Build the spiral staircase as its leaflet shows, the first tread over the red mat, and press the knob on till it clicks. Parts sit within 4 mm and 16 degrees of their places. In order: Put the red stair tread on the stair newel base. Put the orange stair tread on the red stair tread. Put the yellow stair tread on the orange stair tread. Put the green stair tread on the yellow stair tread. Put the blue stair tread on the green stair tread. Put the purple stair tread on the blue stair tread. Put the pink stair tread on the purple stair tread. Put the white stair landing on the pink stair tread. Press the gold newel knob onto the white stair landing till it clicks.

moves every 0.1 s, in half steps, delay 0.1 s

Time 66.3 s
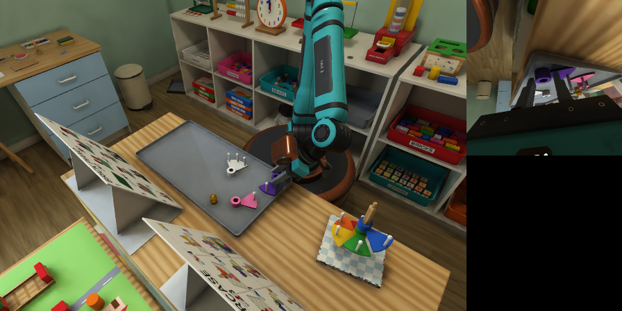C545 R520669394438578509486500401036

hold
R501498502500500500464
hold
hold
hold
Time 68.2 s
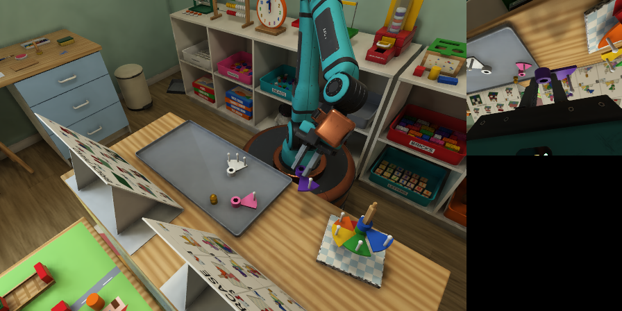C545 R537639371457578454574501433026

R560416431498420499500
R561418431498420499500
R560424430499420499500
R557430430497418497500
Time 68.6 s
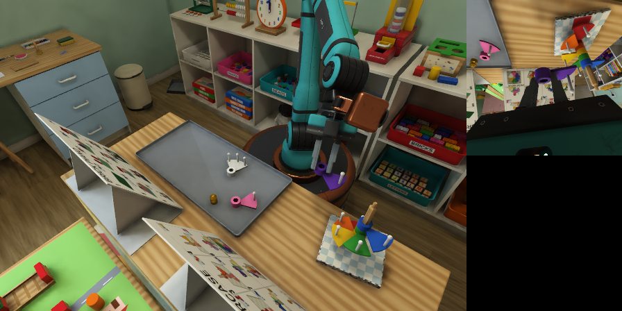C545 R547626360481578441596501471026

R555440426496418498500
R552450425496418497500
R552462420497420499500
R551472419500422498500
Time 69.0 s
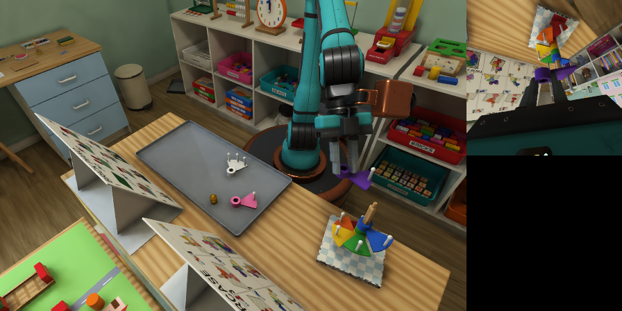C545 R556618348510578438599501517026

R551482418500432498500
R550492422500444498500
R543498434500462498500
R535502449500478498500
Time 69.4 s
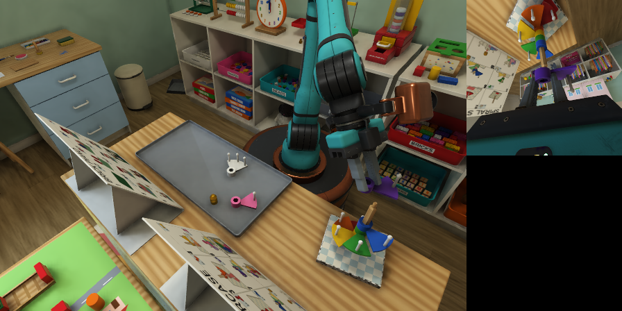C545 R564616334531578446586500550026

R522502468
R512502487498496499500
hold
hold
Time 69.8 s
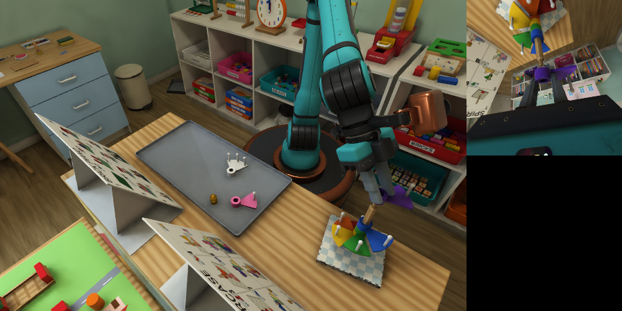C545 R567617331533578446585500553026

hold
hold
R500510500
R500520500
R500530500
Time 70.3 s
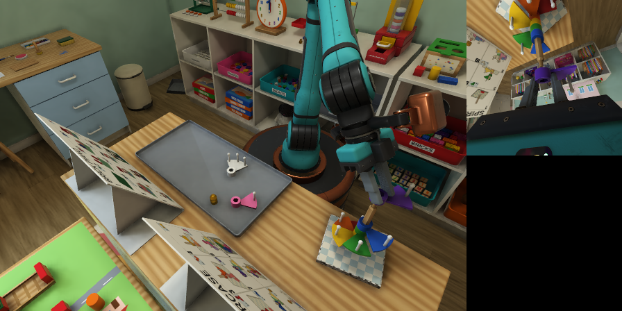C545 R567618331533578446585501553026

R499534502
R499536502
R499540502
R499556502
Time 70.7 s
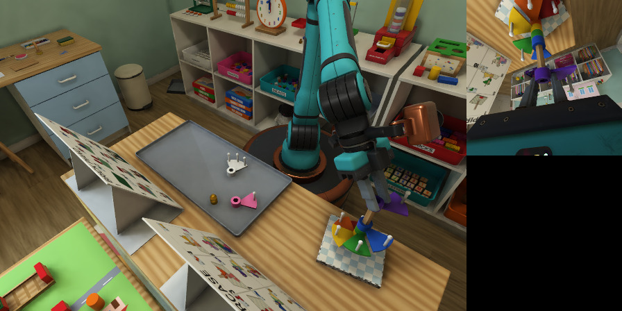C545 R567624331533578446585501553026

R499570502
R499570502
R499558502
R499534502
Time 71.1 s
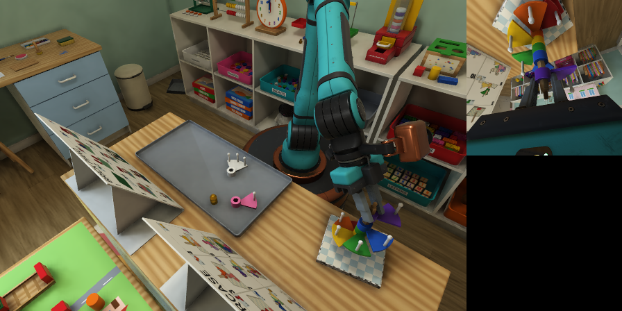C545 R566636331533578446585500553026

R499516502
hold
hold
hold
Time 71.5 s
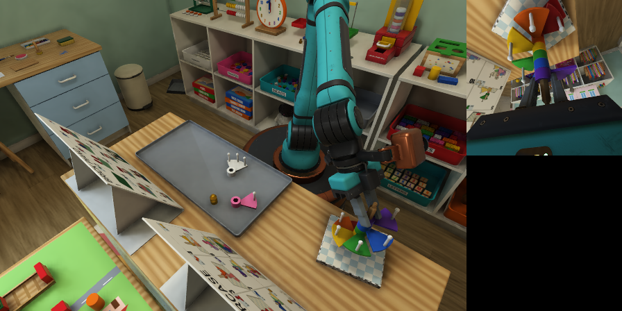C545 R566638331533578446585501553026

R499498502500500500520
hold
hold
hold
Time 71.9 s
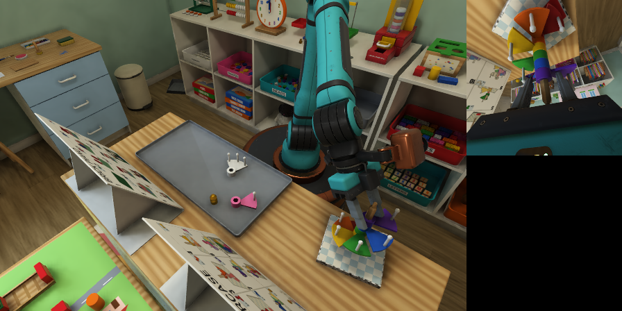C545 R566638331533578446585500553046

R498494506
R483480522500504500500
R460468545500510500500
R424478570500522500500
R394502585500536500500
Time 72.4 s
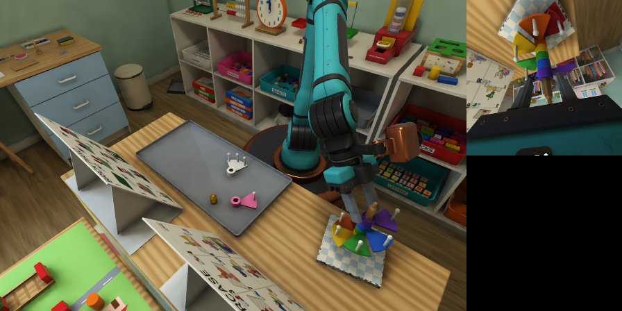C545 R561635336530578445587500549046

R374532589500546500500
R365552589500554500500
R361560586500558500500
R360560587500560502500
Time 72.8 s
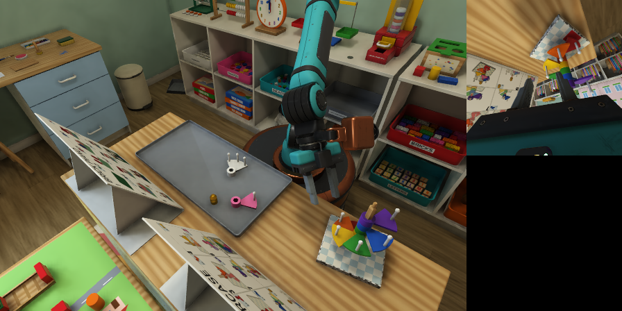C545 R537643352513577438598499519046

R356552588500560502500
R355546591498558502500
R353540592498556502500
R358538592499554502500
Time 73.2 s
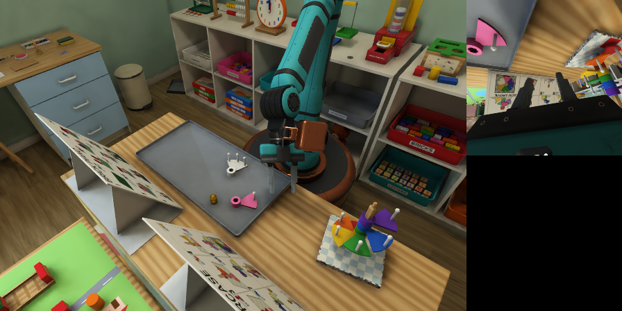C545 R513650366492576436599499487046

R368536582501548502500
R384536569502542504500
R412534547502530504500
R438532526501520502500
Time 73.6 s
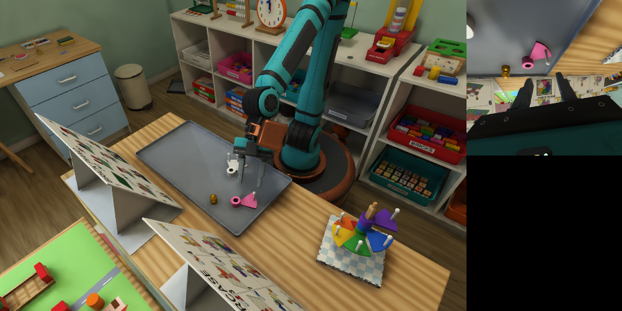C545 R497655376479577439594499467046

R463522510501512502500
hold
hold
hold
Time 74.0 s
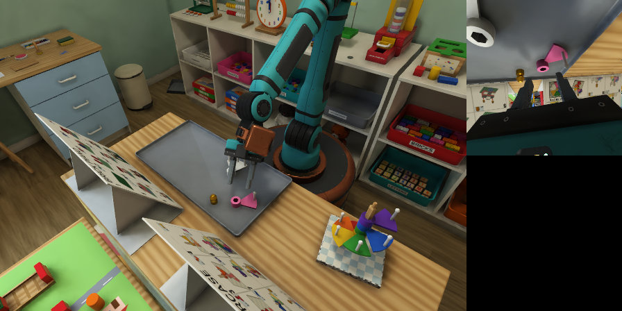C545 R492658377476577441593500462046

hold
R496514491
R493530480
R487544470
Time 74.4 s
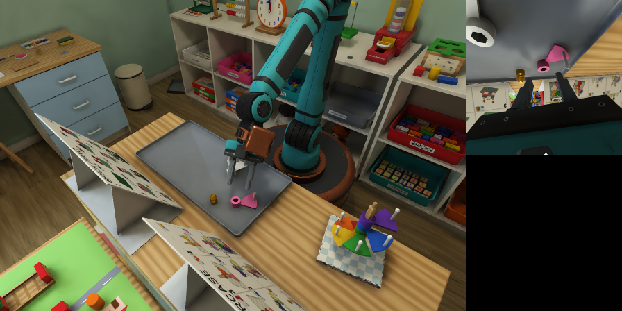C545 R492660376476577441593500462046

R484546467
R486540468
R489534473
R494520482
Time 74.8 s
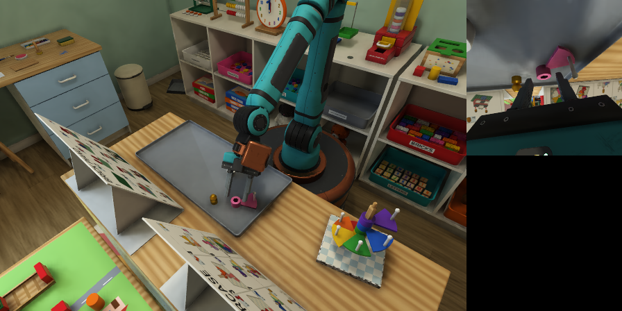C545 R489668370476577441593500462046

hold
hold
hold
R501498502498500501460
R501498502500500500460
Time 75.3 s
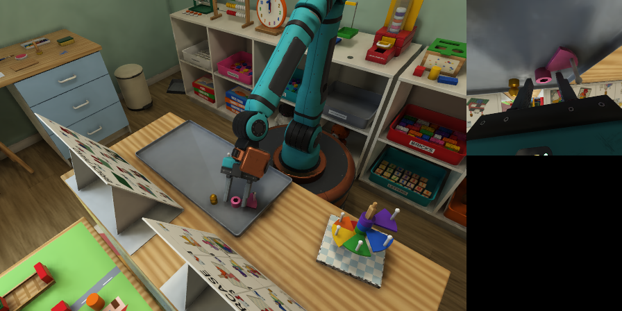C545 R489669369476577441593500462046

R501498502500500500460
R501498502500500500474
hold
hold
R510468497500496500500
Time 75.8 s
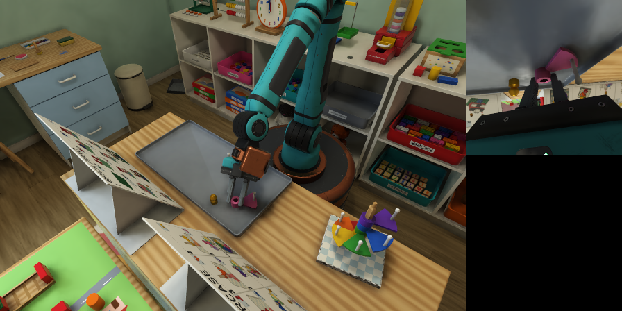C545 R489669369475577441593500462026

R524438489500488500500
R555410473500476500500
R585400457500462500500
R612400444499454498500
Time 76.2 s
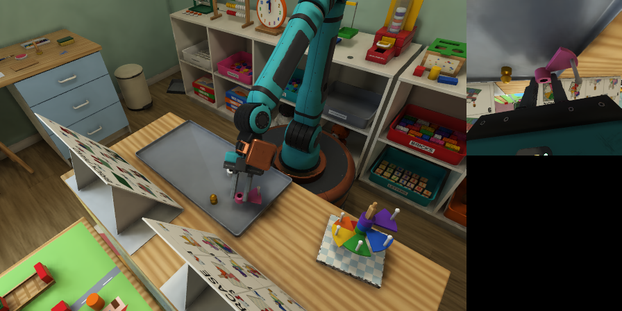C545 R498656364484577438597501476026

R626402438499448498500
R631402435499448498500
R630402433499450498500
R629398434499454498500
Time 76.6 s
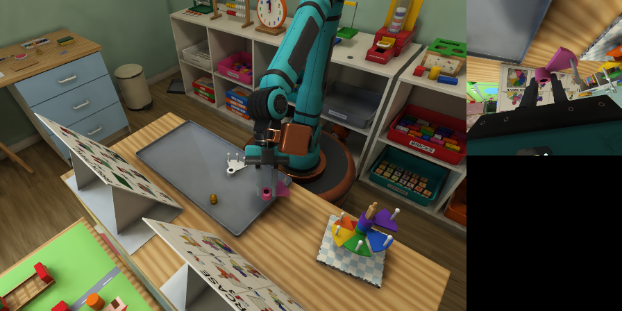C545 R516642355499577436600501500026

R629398436499456498500
R630398439500456498500
R632402439498454498500
R635414439498450498500
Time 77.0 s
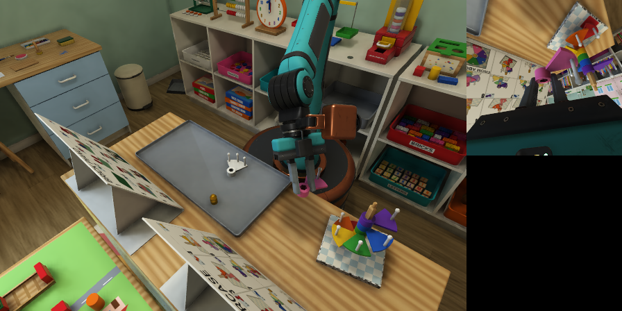C545 R537626344515577438597501524026

R636428439498450498500
R628452442500456496500
R616472450500464496500
R590490459500476498500
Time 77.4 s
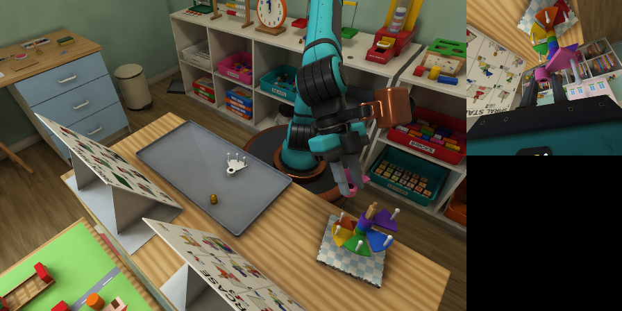C545 R558617335530577444588501548026

R566498470
R540500484
R519500493499498498500
hold
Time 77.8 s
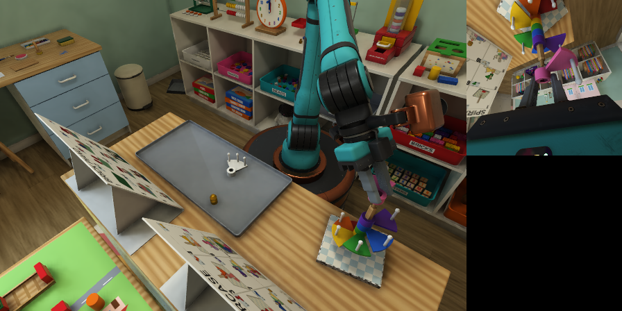C545 R566617331533577446585500553026

R502498501
hold
hold
R501510502
R501524504
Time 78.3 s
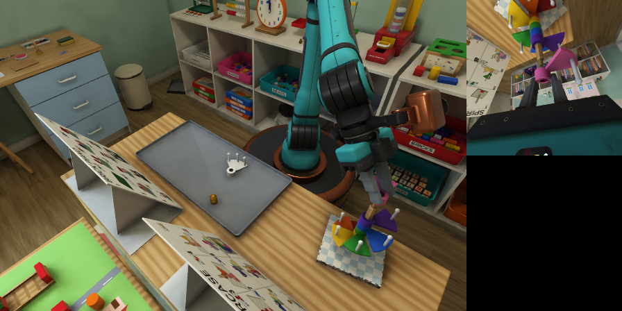C545 R567617331534577445585500553026

R501534504
R499538502
R499544502
R499550502
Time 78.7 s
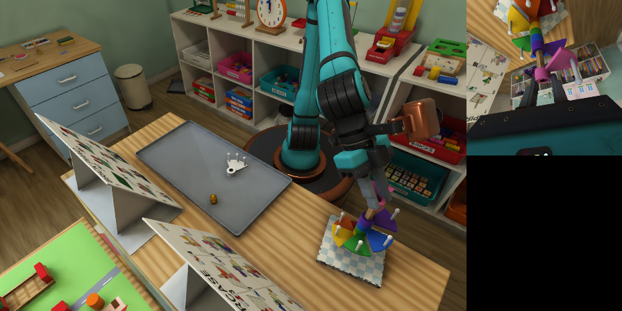C545 R567623331534577445585500553026

R499554502
R499550502
R499536502
hold
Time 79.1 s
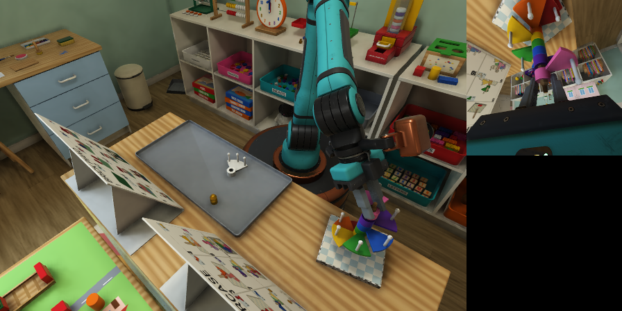C545 R566632331534576445585500553026

hold
hold
hold
R501498502500500500520
hold
